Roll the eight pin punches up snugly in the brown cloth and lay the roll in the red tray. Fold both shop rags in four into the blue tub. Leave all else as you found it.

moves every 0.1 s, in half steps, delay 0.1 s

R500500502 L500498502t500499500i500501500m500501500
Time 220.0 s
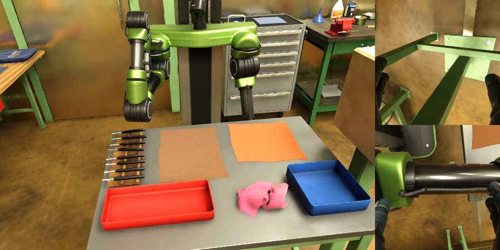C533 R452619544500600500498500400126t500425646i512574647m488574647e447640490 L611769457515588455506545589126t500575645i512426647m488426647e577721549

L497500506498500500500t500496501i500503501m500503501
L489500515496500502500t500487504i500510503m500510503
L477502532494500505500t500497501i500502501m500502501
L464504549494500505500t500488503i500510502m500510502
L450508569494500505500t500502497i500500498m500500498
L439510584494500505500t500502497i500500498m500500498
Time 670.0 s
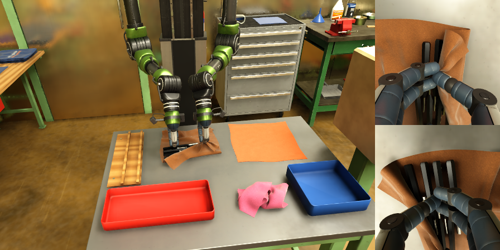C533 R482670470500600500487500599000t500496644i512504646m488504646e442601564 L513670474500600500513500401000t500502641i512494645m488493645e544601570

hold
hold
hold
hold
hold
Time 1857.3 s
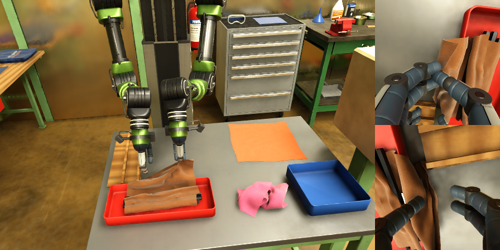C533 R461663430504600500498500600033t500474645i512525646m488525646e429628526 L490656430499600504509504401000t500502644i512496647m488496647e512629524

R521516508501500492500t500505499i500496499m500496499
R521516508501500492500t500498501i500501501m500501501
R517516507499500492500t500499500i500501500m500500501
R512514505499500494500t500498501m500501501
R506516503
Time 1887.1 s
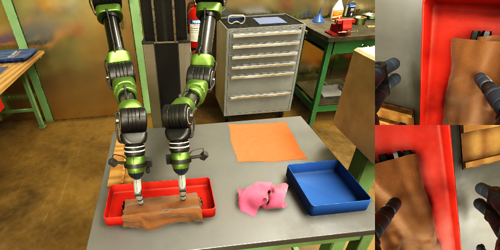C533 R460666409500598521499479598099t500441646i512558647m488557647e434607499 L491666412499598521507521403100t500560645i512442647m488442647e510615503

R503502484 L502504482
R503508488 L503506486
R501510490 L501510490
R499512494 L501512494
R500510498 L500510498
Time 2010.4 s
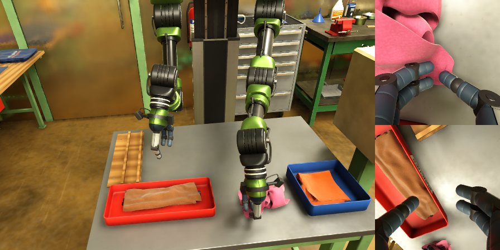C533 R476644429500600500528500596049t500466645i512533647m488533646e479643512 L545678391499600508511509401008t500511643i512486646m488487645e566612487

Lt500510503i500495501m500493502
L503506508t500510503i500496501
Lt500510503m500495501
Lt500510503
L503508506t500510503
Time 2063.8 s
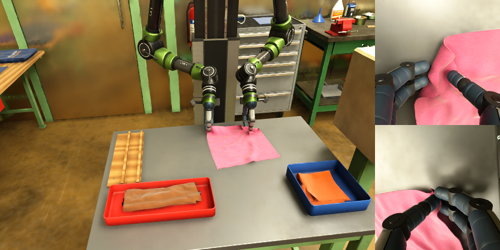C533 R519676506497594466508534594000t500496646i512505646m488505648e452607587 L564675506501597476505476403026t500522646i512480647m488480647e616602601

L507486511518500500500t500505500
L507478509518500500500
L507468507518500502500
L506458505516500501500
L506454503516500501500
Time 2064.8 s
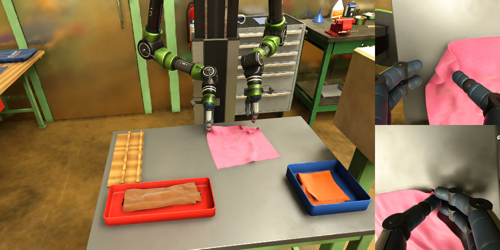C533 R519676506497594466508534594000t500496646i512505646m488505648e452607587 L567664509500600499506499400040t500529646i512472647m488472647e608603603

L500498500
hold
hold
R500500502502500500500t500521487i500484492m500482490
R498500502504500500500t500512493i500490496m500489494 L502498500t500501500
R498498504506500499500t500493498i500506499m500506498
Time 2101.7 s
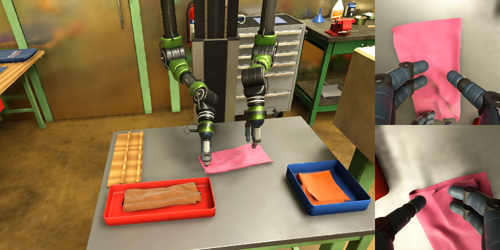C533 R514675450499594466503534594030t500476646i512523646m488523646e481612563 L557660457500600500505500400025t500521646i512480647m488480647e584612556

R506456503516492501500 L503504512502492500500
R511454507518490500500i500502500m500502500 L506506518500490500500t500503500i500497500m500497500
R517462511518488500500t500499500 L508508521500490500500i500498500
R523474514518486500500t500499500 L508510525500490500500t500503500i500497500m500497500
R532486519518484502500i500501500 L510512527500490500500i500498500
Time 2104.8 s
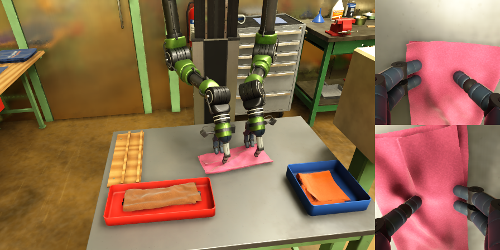C533 R529677459500600501476499597042t500470646i512529647m488529647e487610552 L561677467499600501524501403042t500530646i512471647m488471647e587612565

hold
Rt500501500 Lt500499500i500501500m500501500
Rt500506498i500496499m500496499 Lt500495499i500504499m500505499
Rt500512497i500491498m500491498 Lt500490497i500508498m500508498
Rt500514496i500489498m500489498 Lt500488497i500509498m500510498
Rt500512497i500490498m500490498 Lt500490498i500508499m500508499
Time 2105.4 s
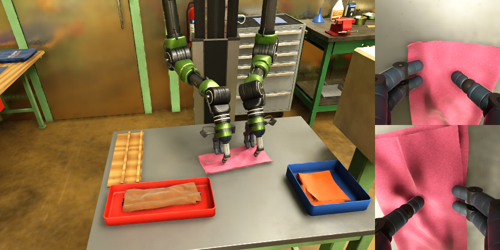C533 R529678459500600501476499597033t500476644i512526645m488525645e487610552 L561678467499600501524501403034t500525644i512474646m488475646e587612564

Rt500506499i500494499m500494499 Lt500495500
Rt500501500i500497500m500497500 Lt500499500m500502500
Rt500497502i500501501m500501501 Lt500503501i500499501m500499501
Rt500492503i500505502m500506502 Lt500506502i500496502m500495502
Rt500490503i500508502m500508502 Lt500508502i500494502m500493502
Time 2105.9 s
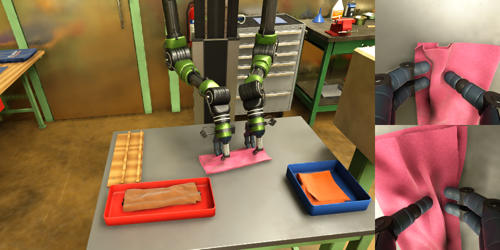C533 R529678459500600501476499597015t500484643i512517644m488517644e487610552 L561678467499600501524502403019t500518643i512482645m488482645e587612564

Rt500491502i500508502m500508502 Li500494502
Rt500492502i500507502m500507502 Lt500504501i500494502m500494502
Rt500498501i500503501m500503501 Lt500500501i500497501m500497501
Rt500505499i500497500m500497500 Lt500495499i500502500m500502500
Rt500512496i500492498m500492498 Lt500491497i500506499m500506499
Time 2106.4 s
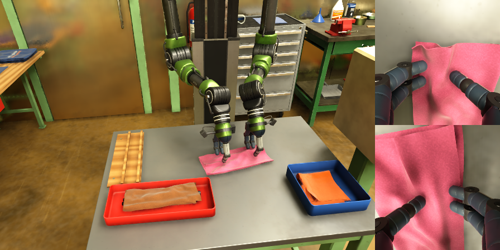C533 R529677459500600501476499597030t500476645i512523646m488523646e487610552 L561678467499600501524501403030t500525645i512478646m488478646e587612564

Rt500515495i500489497m500489497 Lt500491497i500507499m500507499
Ri500491498m500491498 Lt500493498i500506499m500506499
Rt500504500i500496500m500496500 Lt500497500
Rt500499502i500499501 Lt500500501i500501500m500501500
Rt500497503i500501502m500501502 Lt500502501i500499501m500499501
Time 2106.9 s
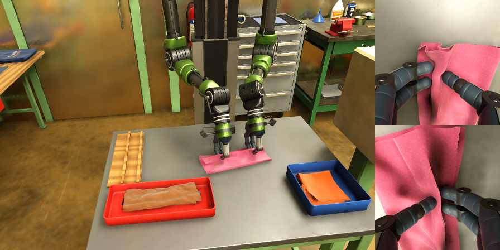C533 R529678459500600501476499597006t500490642i512513644m488513644e487610552 L561678467499600502524502403012t500515643i512486644m488485644e587612564

Rt500497502 Lt500502501
Ri500502501m500502501 Lt500502501i500498501m500498501
Rt500498501m500502501 Lt500502501
Ri500502501 Lt500502501i500498501m500498501
Rt500498501 Lt500502501
Rt500498501i500502501m500502501
Rt500498501i500502501m500503501 Li500498501m500498501
R498502502502500500500t500496501i500504501m500504501 L500502504502500500500t500502500i500497501m500497501
R498502502504500502500t500496501 L500502504504500502500t500499500i500499501m500499501
R500502502506500501500t500496501i500503501m500503501 L500502502506500501500t500495499i500502500m500502500
R500502502506500501500t500501500i500499500m500500501 L500502502506500501500t500488496i500508498m500507498
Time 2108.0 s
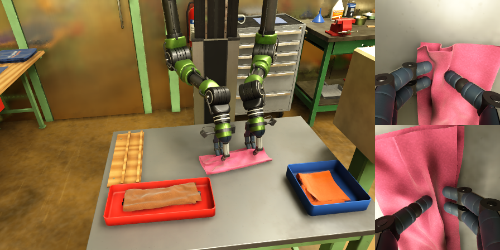C533 R529678459500600502476498597014t500484645i512516646m488516645e487610552 L561678467499600502523502403017t500518644i512484645m488484645e587612564

R500502502506500501500t500508497i500494498m500495498 L500502502506500501500t500482492i500513495m500513495
R498502502506500501500t500515494i500488496m500488496 Lt500483492i500514495m500514495
R498502500t500519491i500485494m500485494 L500500502504500502500t500487494i500512495m500512496
Rt500515493i500487495m500488495 Li500511496m500511496
R500500502502500500500m500489495 Li500511496
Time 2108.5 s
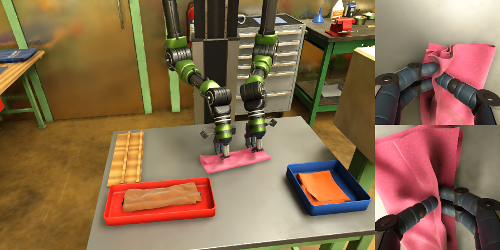C533 R529678459499600506476494597000t500493641i512510644m488510644e488610550 L561678467498600506523506403000t500505640i512491644m488491644e586612563

L500500502502500500500t500489495i500512496m500511496
Rm500488496 Li500512495
R498500502t500514493 Lt500488494m500512495
Ri500487495 Lt500487494i500512495
Rm500488495
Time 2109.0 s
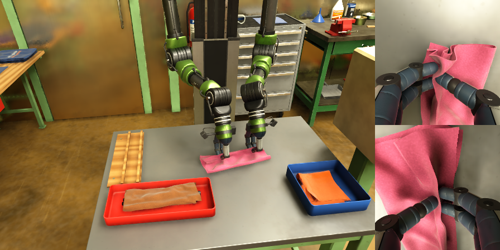C533 R529678459499600507476493597000t500492642i512510644m488510644e488609549 L561678467498600507523507403000t500506641i512492644m488492644e586612562

Rt500515493
hold
Li500513494m500513494
Rm500487495
hold
L498500502
R500496500498500500500t500516492 L498496502498500498500
R500490498494500501500i500486495 L498490500494500499500
R500482496492500499500i500486494 L500482498492500499500
R500474496492502499500 L500472496492502499500
R499466494492502499500 L499466494492502499500
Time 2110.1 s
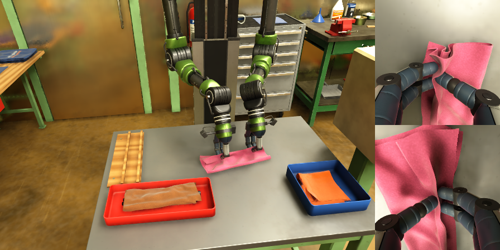C533 R529676458499600504476496597000t500492643i512509645m488510645e488610550 L561676467499600504523505403000t500505641i512492645m488492644e586612563

R499464492492502499500 L499464492492502497500
R499462490494504499500 L501460488494502499500
R501460488496506498500 L503458484496504498500
R503456486498508500500 L504454478498506500500
R505452484500508500500 L506452475500508500500
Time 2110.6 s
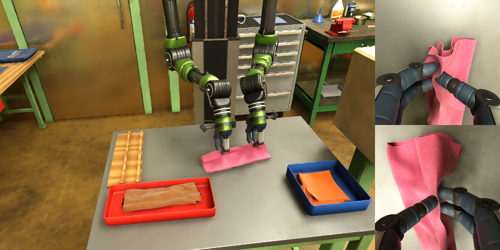C533 R529669456500600500479500598000t500492643i512509645m488510645e487610551 L561669464500600500522500402000t500505641i512492645m488492644e587612564

R507448483500508500500 L510450471500508500500
R506448481500510500500 L509448467500508500500
R504448482500510500500 L509450467500508500500
R504452482500510500500 L507452467500508500500
R502454482500510500500 L505454467500508500500
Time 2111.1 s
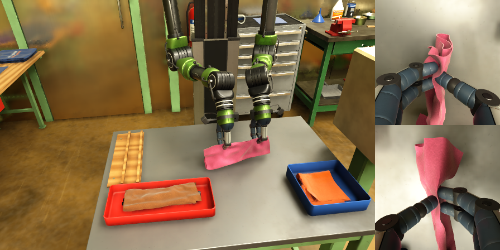C533 R530659452500600500485500599000t500492643i512509645m488510645e489609548 L563659458500600500516500401000t500505641i512492645m488492644e585612559

R500456482500510500500 L503456468500508500500
R500456482500510500500 L503456466
R500458480500510500500 L501458466500506500500
R500460480500512500500 L501460466500506500500
R498466482500512500500 L501466470500506500500
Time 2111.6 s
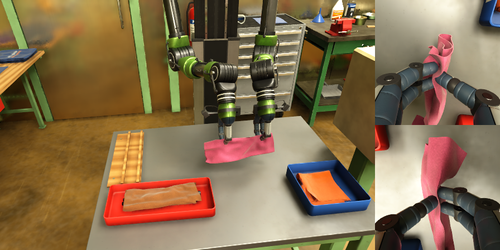C533 R531651448500600500492500600000t500492643i512509645m488510645e491607543 L564651451499600500512500401000t500505641i512492645m488492644e584611552

R499472486500512500500 L500472474500506500500
R499480492500510500500 L500480482500506500500
R500486496 L499486490
hold
hold
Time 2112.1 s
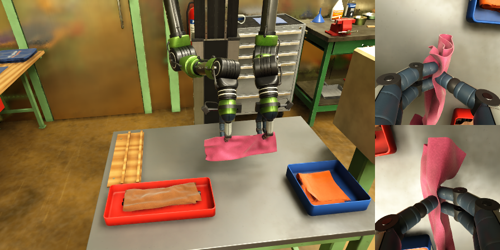C533 R531647445500600500499500600000t500492642i512509645m488510645e493606540 L564646446499600500508501400000t500505641i512492645m488492644e583610546

hold
hold
hold
hold
hold
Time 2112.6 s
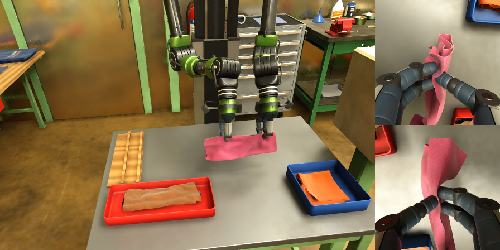C533 R531646445500600500499500600000t500492642i512509645m488510645e493606539 L564646446499600500508500400000t500505641i512492645m488492644e583610546

hold
hold
R500508504496502500500 L500508502496502498500
R500518504494502501500 L500518500494504499500
R500534504492502501500 L500534500492504499500
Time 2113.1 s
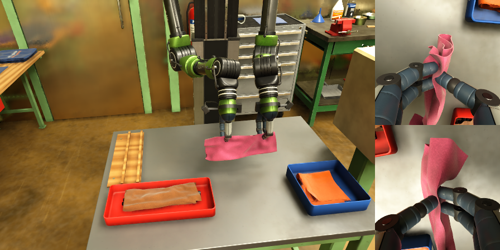C533 R531647445500600499499501600000t500492642i512509645m488510645e493606540 L564647446500600500507500400000t500505641i512492645m488492644e583610546

R498544504492502501500 L498544498492504499500
R498548504492502501500 L498548498492504501500
R498546504492502501500 L498546498490504501500
R499538508490502499500 L500538504490504501500t500487493
R499530514490502499500 L501530512490502499500
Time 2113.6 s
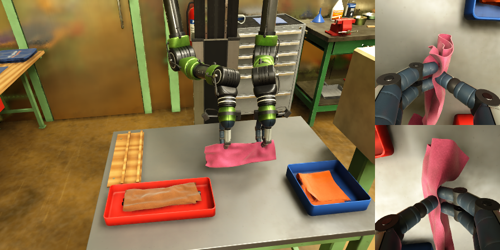C533 R531655446500600494501506600000t500492642i512509645m488510645e492607543 L564655445500600494504494400000t500505641i512492645m488492644e583611549

R500524524490502499500 L500522520490500499500
R499518530490502501500 L498516528490500499500
R497516536492502501500 L497516534492500499500
R497516538492502501500 L497516536492500501500
R499518538494502501500 L499518536494500501500
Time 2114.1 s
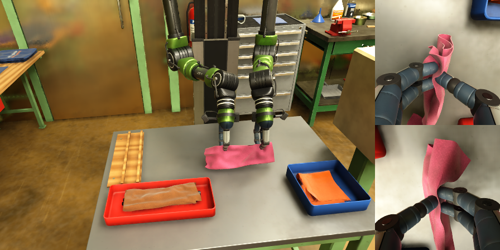C533 R531660450500599488502512599000t500492642i512509645m488510645e489609549 L564660449500599488504488401000t500505641i512492645m488492644e585612556

R499520536 L499520536494500501500
R499522536496500500500 L499522534
R499522536 L499524536
R499522538496500500500 L499522536496500500500
R497520538 L499522540
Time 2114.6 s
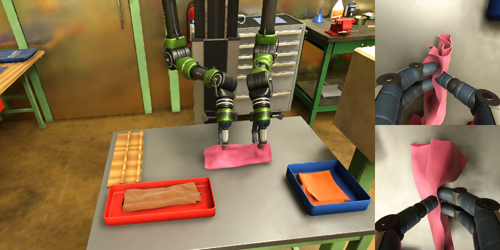C533 R530664457499599485503515599000t500492643i512509645m488510645e486611556 L564664456500599485504485401000t500505641i512492645m488492644e587612564

R497520538496500500500 L499520538496500500500
R499520538 L499518540
R499518540500500500500 L498516540
R500516542502500500500 L500514542502500500500
R498512544504500500500 L500512542504500500500
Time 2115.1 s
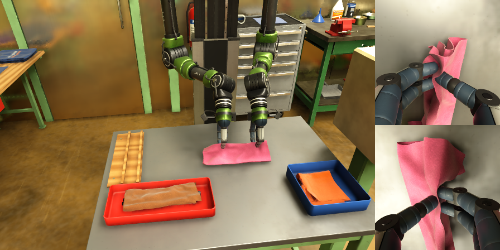C533 R530668464499599483503517599000t500492643i512509645m488510645e483612562 L563668463500599483504483401000t500505641i512492645m488492644e589612572

R498512546506500499500 L500512544506500499500
R498510544506500499500 L498510544506500499500
R499510540508500499500 L498512542508500499500
R499510532 L499510532
R500512524508500499500 L500512524508500501500
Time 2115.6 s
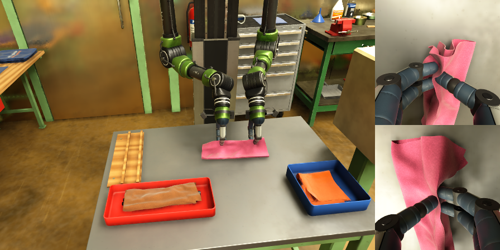C533 R530671473499599487503513599000t500492642i512509645m488510645e480612567 L563671472500599487504487401000t500505641i512492645m488492644e592612577

R499516514510500499500 L501514514510500501500
R501516506514500499500 L501516506514500501500
R500516498518500498500 L500516498518500500500
R499516494518500498500 L499516494518500500500
R499514492516500501500m500486494 L499514492516500501500
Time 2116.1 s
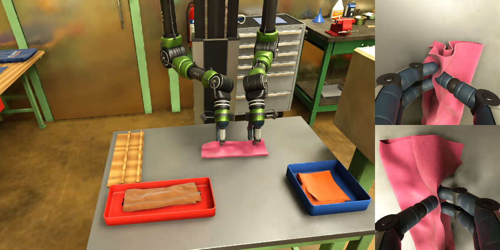C533 R530674475500600496503504600000t500493642i512509645m488510645e481612566 L563674474500600496504496400000t500505641i512492645m488492644e591612576

R497512492 L499512492
R499508492508500499500 L499508492508500499500
R499506494506500499500 L499506494506500499500
hold
hold
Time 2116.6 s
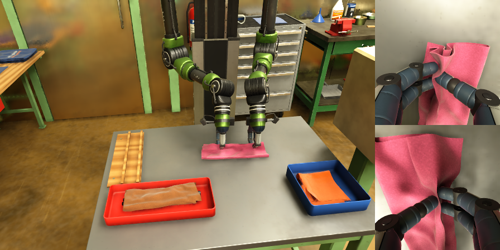C533 R530676473500600503503497600000t500493642i512509645m488510645e483612561 L563676472500600503504503400000t500505641i512492645m488492644e589612571

hold
hold
R498500500 L500502502t500487494m500512495
R498502500t500511495i500491496m500491496 Lt500492497i500508497m500508497
R500504500t500500501i500499500m500499500 L500504502t500502501i500499500m500500501
R500504502t500490503i500507502m500507502 L500504500t500511504i500492502m500493502
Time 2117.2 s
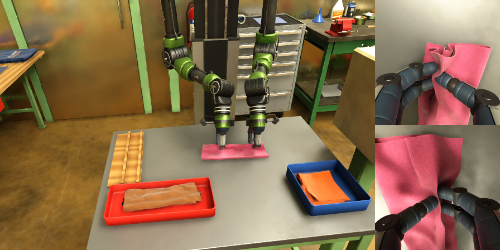C533 R530677473500600503503497600000t500492643i512509645m488510645e484612561 L563677472500600503504503400000t500505642i512492645m488491645e589612570

Rt500489503i500509502m500508502 L500504502t500514504i500490502m500491502
Rt500490502 Li500492501m500492501
Rt500492501i500506500m500505500 Lt500507501i500494500m500493500
Rt500492501m500504500 Lt500504500m500495500
R498500502498500500500t500491501i500504500m500504500 Lt500505500i500496500m500494500
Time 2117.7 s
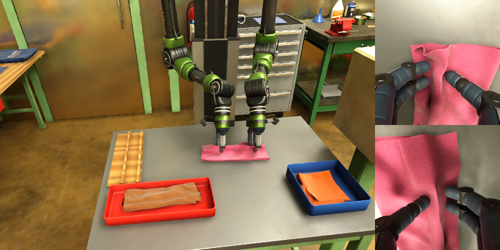C533 R530677473500600503503497600020t500481645i512518646m488518647e484612561 L563677472500600503504503400021t500519645i512482646m488482646e589612570

Rt500492500i500504500m500504500 L498500502498500500500t500506500i500496500
Rt500492500i500504500m500504500 Lt500507500i500496500m500496500
R500502502t500492500i500504500m500505500 Lt500507500i500495500m500496500
Rt500493500i500504500 Lt500506500m500495500
Rt500493500i500505500m500505500 Lt500507500i500495500m500493500
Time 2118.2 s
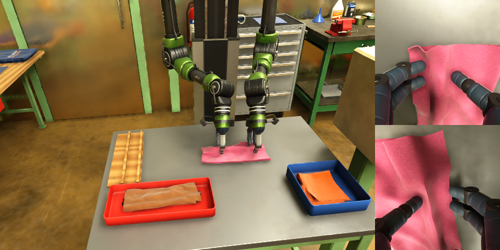C533 R530677473500600502503498600037t500470645i512524646m488524647e483612561 L563677472500600503504503400035t500528645i512476646m488476646e589612570

Rt500495500 Lm500494500
R498500502498500500500t500495500i500505500m500505500 L500500502498500500500t500506500i500495500m500495500
hold
R500500504t500495500i500504500m500504500 Lt500506500i500495500m500497500
R500500504t500497500i500503500 L500498504
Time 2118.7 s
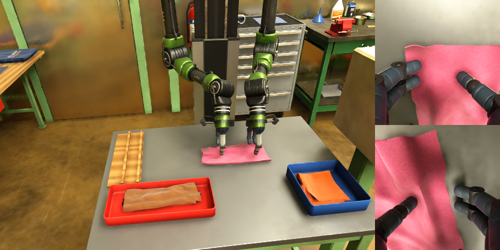C533 R530677473500600501503499600049t500464645i512530646m488530647e483612562 L563677472500600502504502400048t500535645i512470646m488469646e589612571

Rt500496500i500504500m500504500 Lt500505500i500493500m500496500
R500494504 L500494504
R500488504t500496500i500504500m500504500 L500488502t500501500m500496500
R500480504t500498500 L498478502t500499500
R498472502t500501500 L498472502
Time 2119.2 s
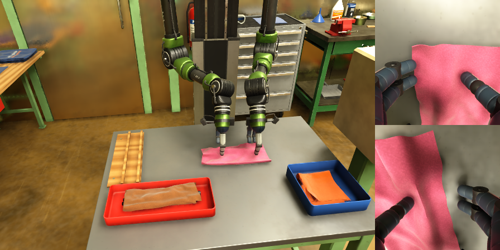C533 R530676473500600501503499600059t500459645i512535646m488535647e483612562 L563677472500600502504502400059t500540645i512464646m488464646e589612571

R490466501500500498500t500503500 L498464502t500498500
R478460500500500496500t500504500 L500460498498498500500t500499500m500500501
R462454497497500492500i500497500m500497499 L499452494t500499500
R448448497497500492500i500500501m500500499 L499448490498496500500
R439446495497500492500i500501500m500501500 L499446488
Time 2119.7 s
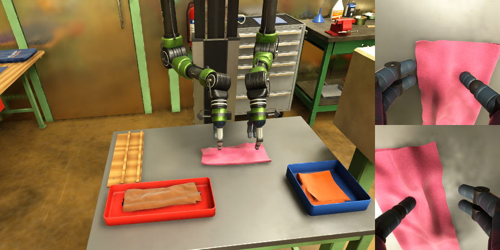C533 R527669473503600501503499600056t500462645i512535646m488535646e482612564 L563669472499600501504501400058t500538645i512463646m488463647e589612571

R437450495499500492500i500501500m500501500 L499450488498496500500m500501499
R445458495499500492500 L499458490t500499500i500501500
R458470498499500492500 L499468492500496498500
R474482500
R486490501
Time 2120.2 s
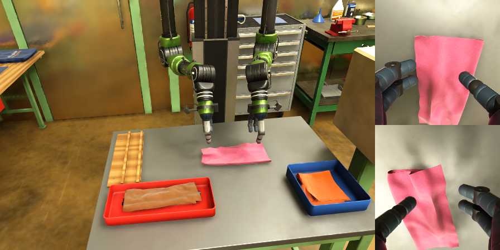C533 R516661472508600500503500600056t500462645i512536647m488536646e478612568 L563661469500600500507500400056t500538645i512464646m488465646e589612569

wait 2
L500498502
hold
R494498503498502498500m500501501 L500498500498492500500
R482494506496508496500 L498498500500480500500
R461490509493512493500t500499500i500501500m500501500 L494500499500466502500
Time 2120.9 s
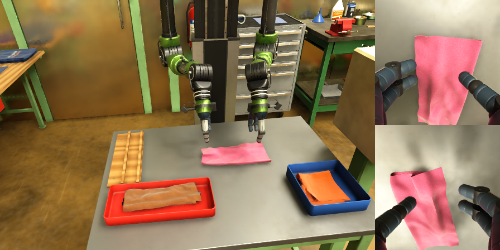C533 R515660472509600500503500600056t500462645i512536647m488536646e478612569 L563660469500600500508500400056t500538645i512464646m488465646e588612569

R437484514491516491500 L488500495500458502500
R415478513491516491500 L483500493500454500500
R399476517491518491500m500501500 L479500492500454500500
R393476515489518491500t500499500i500501500 L477500490500454500500
R395478515489518491500m500501500 L475500488500454500500
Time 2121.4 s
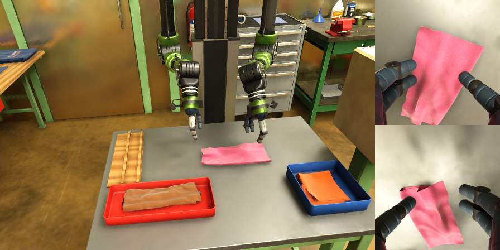C533 R503657473515599494513505599058t500462645i512537647m488537647e476612578 L561660468499600501534501406056t500538645i512464646m488465646e587612565

R403480511489518491500t500498500i500502500m500502500 L473502488502454500500
R410484508489518491500 L471502488502454500500
R416486503489520491500t500498500i500503500m500503500 L471502488502454500500
R418488499489520491500 L473502490500454500500
R421488497489522491500t500497500i500503500m500503500 L473504492500454500500
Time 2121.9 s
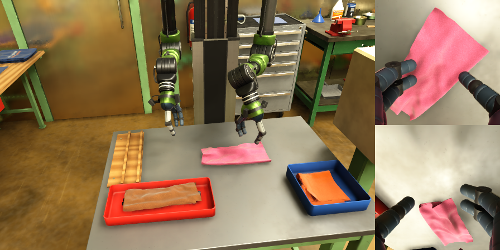C533 R483653475520597484526510596062t500460645i512539647m488539647e478611586 L555661465499600501562502421056t500538645i512464646m488465646e583612556

R425490496489522493500 L472506496500452500500
R438492497489522493500t500497500i500503500m500502500 L470510497500452500500
R452494498489520493500i500502500m500502500 L468512497500450500500
R470496499489518493500 L468516497500452500500
R484498499 L466520497500450500500
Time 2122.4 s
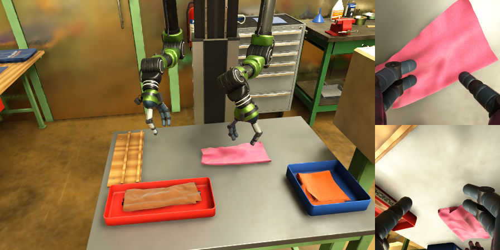C533 R469651474523594474540515590069t500456645i512542647m488542647e481611588 L549663464498600501584502446056t500538645i512464646m488465646e578610549

L466522499500452500500
L468524499500450500500
L474524498500452500500
L480524500500452502500
L486524501500458500500
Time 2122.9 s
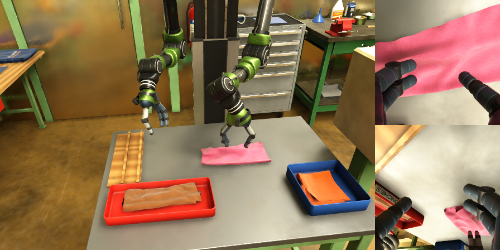C533 R467651473524593470545517588069t500456645i512543647m488543647e482610589 L543667463498600500597502477056t500538645i512464646m488465646e572607541

L490522501500468502500
L494522501500478500500
L496522500500486500500
L498522500500488500500
L498522500500490500500
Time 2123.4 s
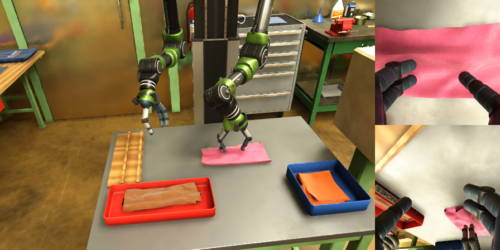C533 R467651473524593470545517588070t500456645i512543647m488543647e482610589 L540672463498600500600502499056t500538645i512464646m488465646e569605537

L500520500500490502500
L500518502
L500516502
L500512502
L502510502
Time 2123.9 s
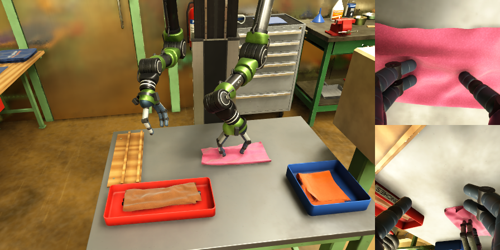C533 R467651473524593470545517588070t500456645i512543647m488543647e482610589 L540676463498600500600502505056t500538645i512464646m488465646e568604535

L502508502
L502506502
Li500500501
Lm500499501
Lt500496500i500503500m500502500
Lt500490499i500508499m500508499
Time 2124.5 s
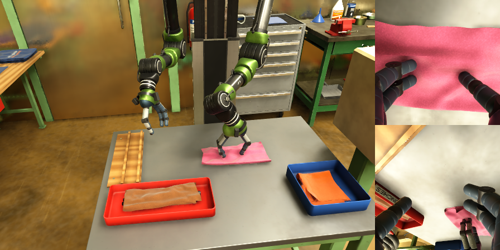C533 R467651473524593470545517588070t500456645i512543647m488543647e482610589 L540677463498600500600502505056t500537645i512464647m488464646e568604535

Lt500484497i500512498m500513498
hold
Lt500494499m500505500
Lt500503501i500498501m500498501
Lt500510503i500493502m500493502
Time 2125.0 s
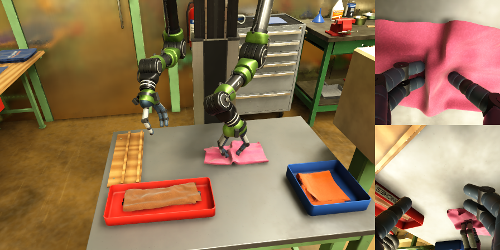C533 R467651473524593470545517588070t500456645i512543647m488543647e482610589 L540678463497600500600503505029t500522642i512475645m488476645e568604535

Lt500511503i500492502m500491502
Li500492501m500491501
Lt500504500i500493501m500493501
Lt500503500m500494501
Lt500503500i500496501
